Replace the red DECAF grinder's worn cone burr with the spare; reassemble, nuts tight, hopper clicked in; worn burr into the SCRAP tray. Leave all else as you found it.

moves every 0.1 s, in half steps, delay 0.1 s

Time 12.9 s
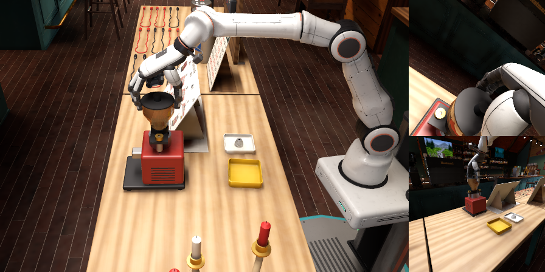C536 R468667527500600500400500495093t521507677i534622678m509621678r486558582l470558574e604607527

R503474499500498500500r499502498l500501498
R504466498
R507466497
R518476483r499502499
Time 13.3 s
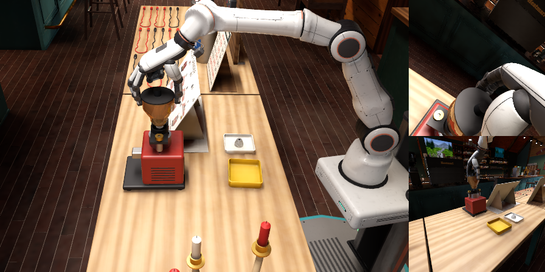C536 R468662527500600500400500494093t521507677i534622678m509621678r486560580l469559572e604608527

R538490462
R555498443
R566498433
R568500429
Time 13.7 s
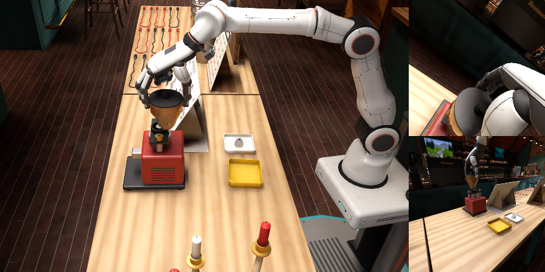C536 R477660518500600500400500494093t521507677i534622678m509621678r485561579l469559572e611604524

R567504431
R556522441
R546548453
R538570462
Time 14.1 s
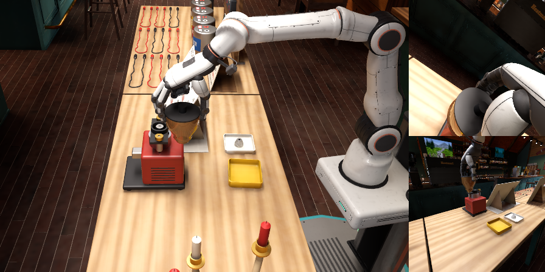C536 R490664504499600500400499494093t521507677i534622678m509621678r485561579l469559572e625599521

R533582466
R530588471
R525592476
R521592478
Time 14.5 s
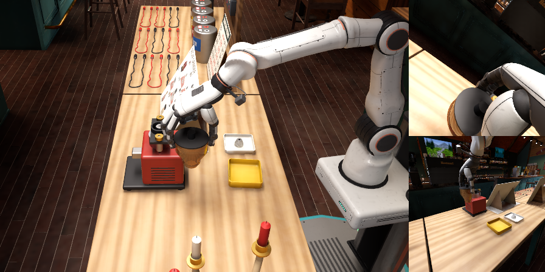C536 R497683497500600500400500494093t521507677i534622678m509621678r485561579l469559572e629598521

R521594482
R520594484
R517592485
R513586487
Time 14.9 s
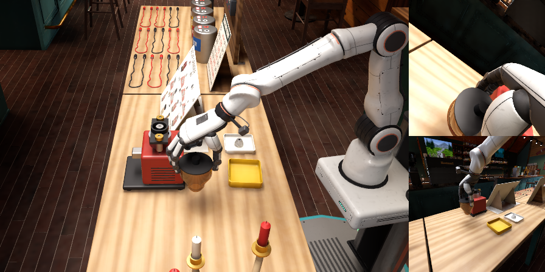C536 R501704492500600500400500494093t521507677i534622678m509621678r485561579l469559572e627598519

R509572494
R507552497
R503532499t502533498
R502518501t501517500i499492500m500492499
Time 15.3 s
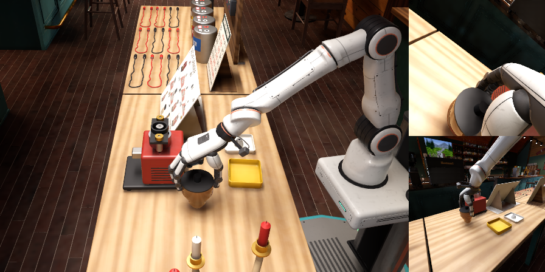C536 R502719491500600500400500494093t521507677i534622678m509621678r485561579l469559572e621600517

R502506501t499500500i500499500m500499500
R502500501t500499500i500501500m500501500
Rt500499500i500502500m500502500
Rt500499500i500502500m500502500
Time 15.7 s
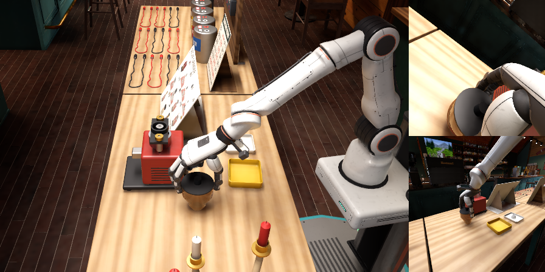C536 R502721491500600500400500494098t521504677i534623678m509623678r485561579l469559572e620600517

Rt500498500i500503500m500503500
Rt500493500i500509500m500510500r500498505l501498504
Rt500492500i500509500m500510500l500498504
Rt500496500r501497510l500497508
Rt500501500l500499505
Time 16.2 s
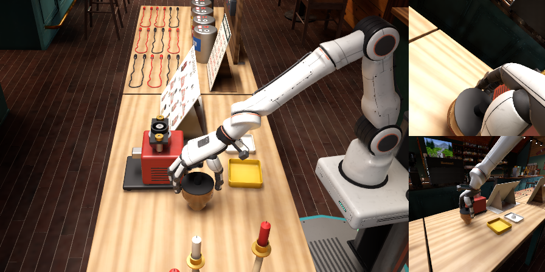C536 R502721491500600500400500494113t521498677i534632678m509632678r485559583l469558575e620601517

R502486501r500500505l501500505
R502462501r500500503l501500502
R502442501r500500503l501500502
R503434502l500500502
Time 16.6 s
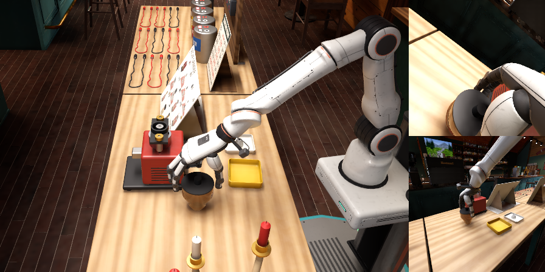C536 R502717491500600500400500494114t521498677i534633678m509634678r486558591l469557581e621600517

R500434504t500506500i500494500m500494500r500500502l501499503
R487434509t500511500i500489500m500488500
R477440514t500512500i500488500m500488500
R468446520t500512500i500488500m500488500
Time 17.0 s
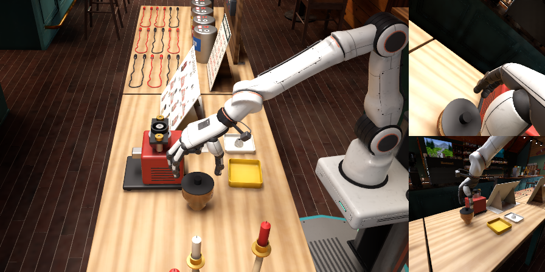C536 R501703491500600500400500494103t521504677i534628678m509628678r486557594l470555584e627598519

R463448524t500511500i500488500m500488500
R462448523t500510500i500488500m500488500
R462448523t500510500i500488500m500488500
R462452523t500510500i500488500m500488500
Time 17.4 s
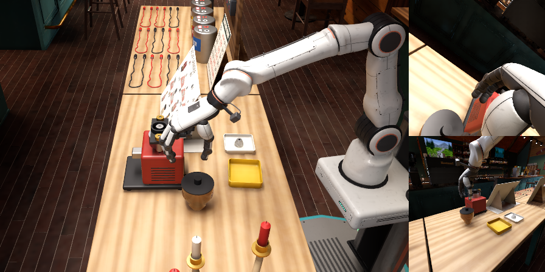C536 R493692496500600500400500494073t521518677i534612678m509612678r486557594l470555585e624599519

R458454525t500509500i500488500m500488500
R453462530t500510500i500495500m500490500
R450472530t500510500i500495500m500495500
R446482532t500501500m500499500
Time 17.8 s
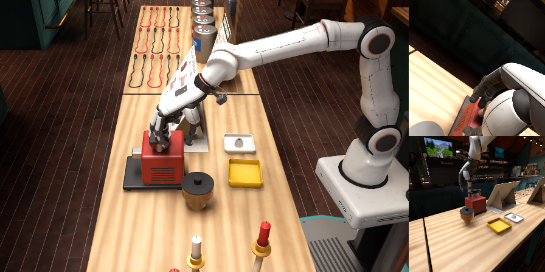C536 R483682501501600500400501494048t521529677i534598678m509598678r486557594l470555585e617601520

R444490533t501510498i499491499m500494499r500500497l500501498
R444496533t500503500i500498500m500499500r500499500l500501500
R444498536t501509499i499497499m500497499r500500499l500500499
R443498535t501516496i499494498m500494497r500501497l500500497
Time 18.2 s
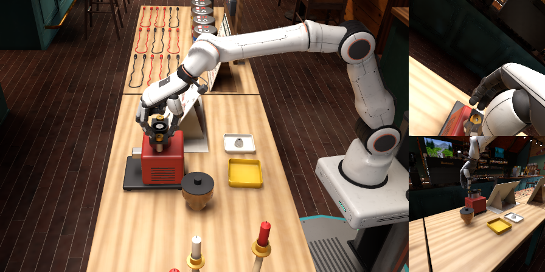C536 R470680508501600500400501494033t522539676i533592678m509593677r486557592l470556583e606606521

R446498532t500499500i500502500m500502500r500500501l500499501
R452498527
R468496520l500500502
R487498509m500502501l500500501
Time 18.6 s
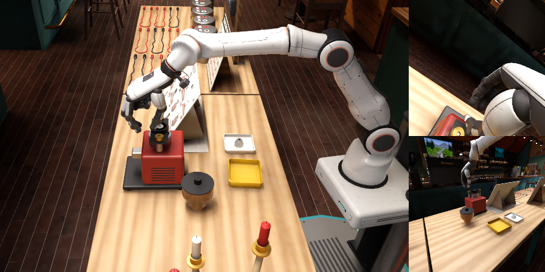C536 R458680515501600500400501494030t522542675i533593677m509594677r486557593l470555584e594614523

hold
Rl501500500
hold
R504498500
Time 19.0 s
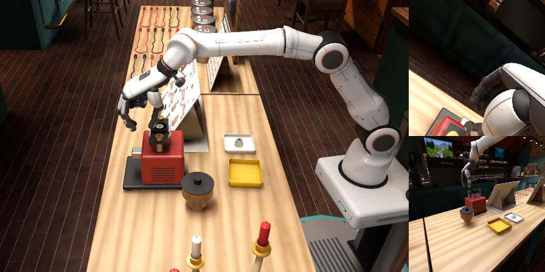C536 R456680516500600500400500494036t522538676i534595678m509596678r486557594l469555585e593615524

R508498498
R510500495
R511502493
R510502495
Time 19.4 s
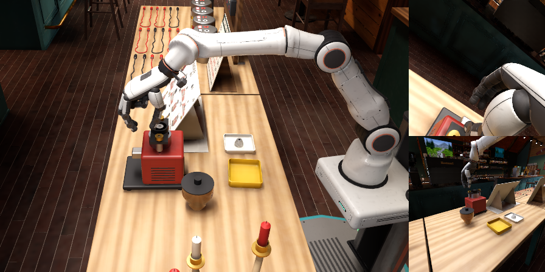C536 R457680516500600500400500494036t522538676i534595678m509596678r486557594l470555585e594614523

R510502495
R509504496
R507506497
R504508500
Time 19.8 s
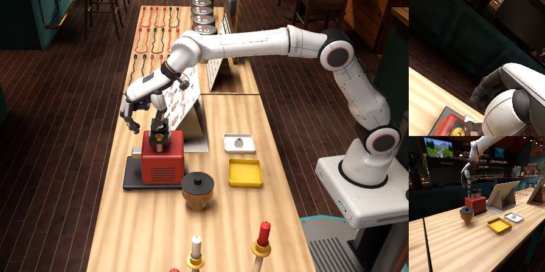C536 R459681514500600500400500494036t522538676i534595678m509596678r486557594l470555585e596613523

R502508501
R502506501
R502508501
R502508501
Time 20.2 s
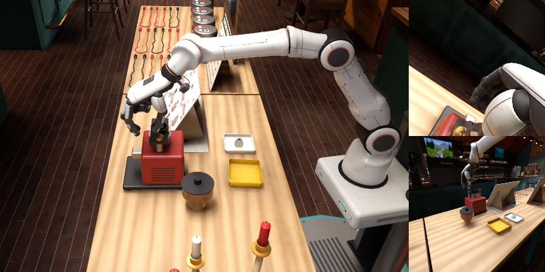C536 R459684514500600500400500494036t522538676i534595678m509596678r486557594l470555585e596613523

R502508501
R502498501
hold
Rt500500501
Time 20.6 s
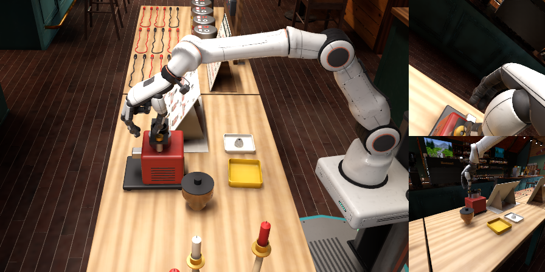C536 R459684514500600500400500494036t522538676i534595678m509596678r486557594l470555585e595613523

R503498499
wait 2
R487496506t500499500
R474496512
R479510508
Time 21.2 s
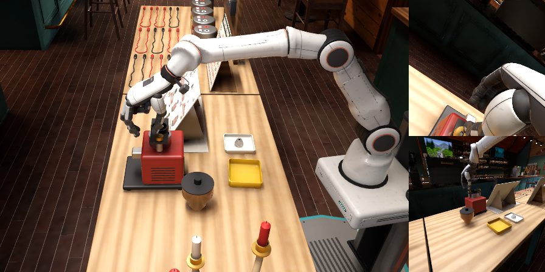C536 R458684515500600500400500494036t521538677i534595678m509596678r486557594l470555584e594614523

R493524500
R508520495
R517506492
R519496477
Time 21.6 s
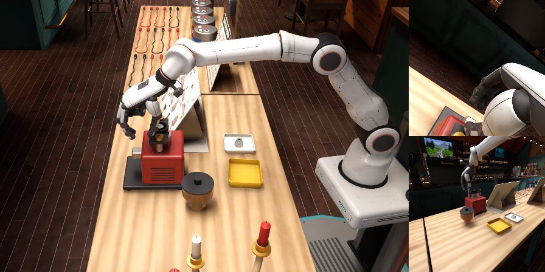C536 R456688515501600500400501494036t521538677i534595678m509596678r486557594l470555584e592616523

R518498464
R526500469
R536502487t503493501
R534500514t502490502
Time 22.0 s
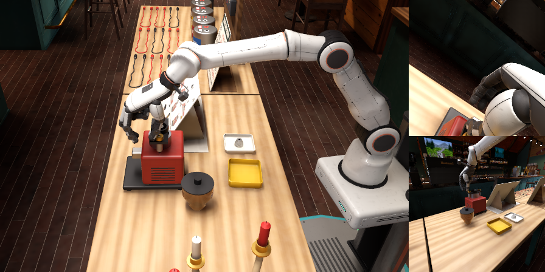C536 R459688510500600500400500494029t520545675i534595678m509596678r486557594l470555584e596613521

R525500532t499484503
R507500545t493483503
R498500548t488481503
R512484541t482480503
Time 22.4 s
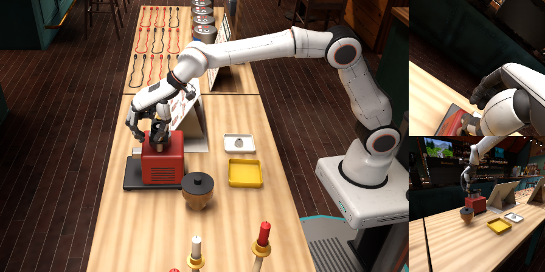C536 R463687512499600499400499495027t537547675i534595678m509596678r486557594l470555584e599610522

R522468528t477479503
R484474518t473479502
R433494498t489499499
R440524490t501510499
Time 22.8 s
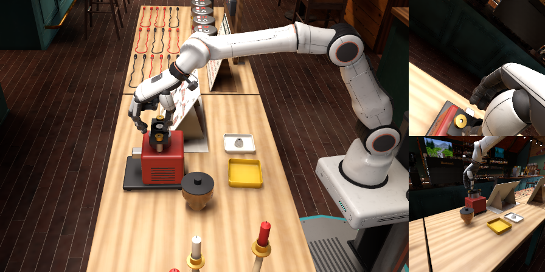C536 R463682517499600499400499495048t519526678i534595678m509596678r486557594l470555584e599610524

R480534494t505512499
R509520496t506509500
R517504492t503504500
R518496476
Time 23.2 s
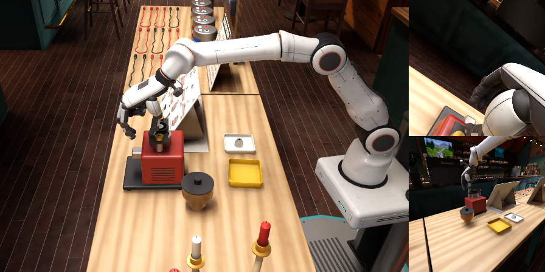C536 R456688516501600500400501494038t520536676i534595678m509596678r486557594l470555584e592616523

R518500464
R527500468t504496501
R536500487t504493501
R532500513t503489502
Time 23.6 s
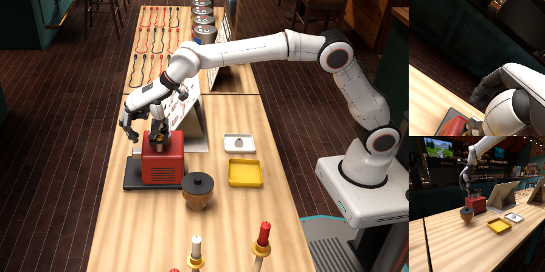C536 R459688510500600500400500494029t520546675i534595678m509596678r486557594l470555584e596613521

R524500534t499485503
R506502546t494485503
R498500548t488484503
R512486538t482483503
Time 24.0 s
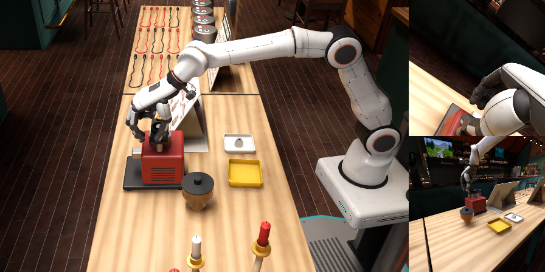C536 R463687512499600499400499495029t537545675i534595678m509596678r486557594l470555584e599610522

R522472528t477483503
R480480516t475486501
R430496494t492502499
R440522490t501509499
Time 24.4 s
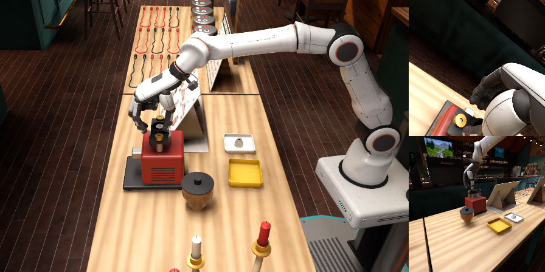C536 R463682518499600499400499495047t519527678i534595678m509595678r486557594l470555584e599610524

R481532493t504511499
R510518495t504507499
R518504490
R517498477t501501500
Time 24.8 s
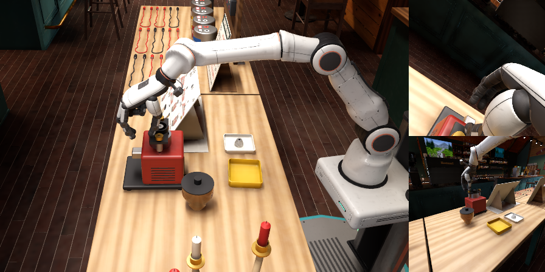C536 R456688516501600500400501494037t520537677i534595678m509596678r486557594l470555584e592616523

R517500466
R526500469t504496501
R536502487t505493502
R533502511t504488503
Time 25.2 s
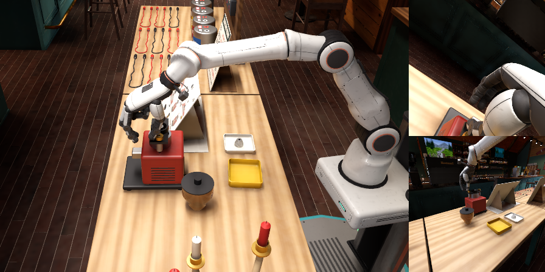C536 R459687510500600500400500494028t519546675i534595678m509596678r486557594l470555584e596613521

R526500530t501482504
R507502545t494480504
R496502547t489480503
R510488540t483480503
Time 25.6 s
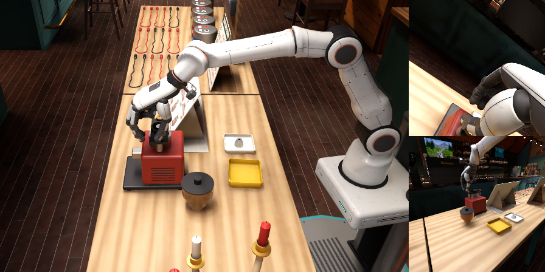C536 R463687512499600499400499495029t538545675i534595678m509596678r486557594l470555584e599610522

R522474528t478481502
R482478517t474482502
R432496495t490501499
R440522490t500510499
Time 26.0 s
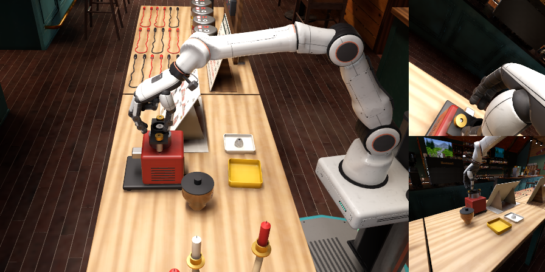C536 R463682517499600499400499495049t520525678i534595678m509595678r486557594l470555584e599610524

R478532493t504512499
R508518495t504508499
R518504490t502504500
R519498477
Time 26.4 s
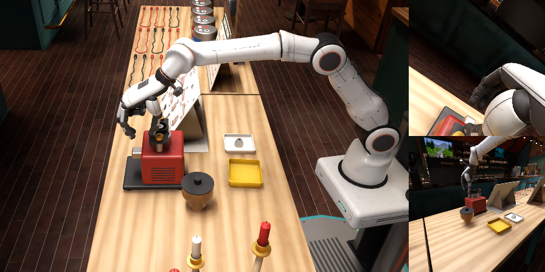C536 R456688516501600500400501494038t521536677i534595678m509596678r486557594l470555584e592616523

R517500466
R525502471t503496501
R536504487t503493501
R533502511t503489502
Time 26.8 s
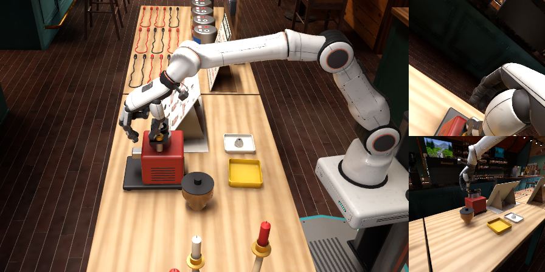C536 R459687510500600500400500494028t520546675i534595678m509596678r486557594l470555584e596613521

R523500531t500484503
R506502546t494483503
R498500548t488481503
R512486538t486479504
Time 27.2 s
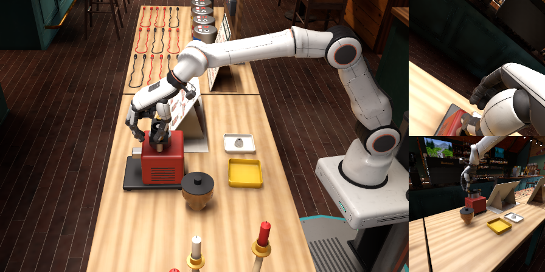C536 R463687512499600499400499495027t537547674i534595678m509596678r486557594l470555584e599610522

R522472528t479479504
R484478518t476480503
R433494498t488501499
R439506492t499510498
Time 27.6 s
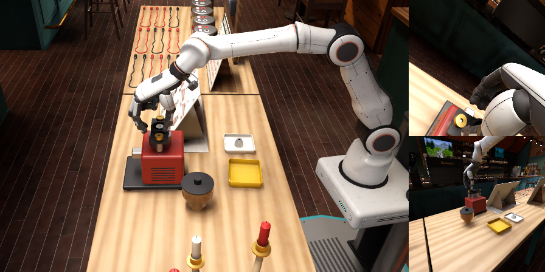C536 R463682517499600499400499495049t521525678i534595678m509595678r486557594l470555584e599610524

Rt503512498
Rt504508499
hold
hold
